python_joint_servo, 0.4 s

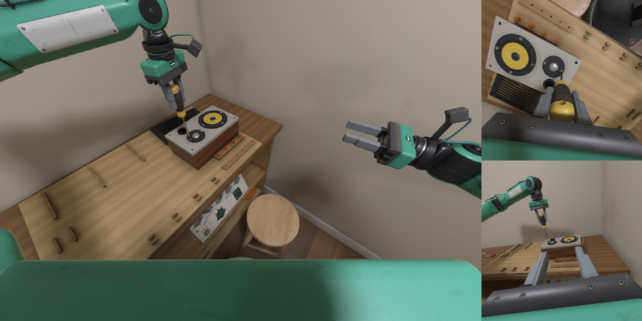R joints 111 101 -117 133 -3 27 86, 448 -283 268, 50 87 0, 87 -50 0, 48. L joints 113 40 -96 98 109 -97 -53, 579 190 276, 0 0 -100, -93 36 0, 32. Torso joints 553. Base. Head 0 50. Camera 130 -1 538, 63 0 -77, 0 -100 0
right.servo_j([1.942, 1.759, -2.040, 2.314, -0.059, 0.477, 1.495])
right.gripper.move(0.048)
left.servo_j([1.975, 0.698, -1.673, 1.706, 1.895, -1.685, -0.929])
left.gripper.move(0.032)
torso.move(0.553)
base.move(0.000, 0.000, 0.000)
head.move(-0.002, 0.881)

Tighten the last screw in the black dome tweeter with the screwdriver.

right.servo_j([1.942, 1.758, -2.043, 2.313, -0.058, 0.476, 1.492])
left.servo_j([1.908, 0.704, -1.586, 1.709, 1.854, -1.728, -1.849])
left.gripper.move(0.000)
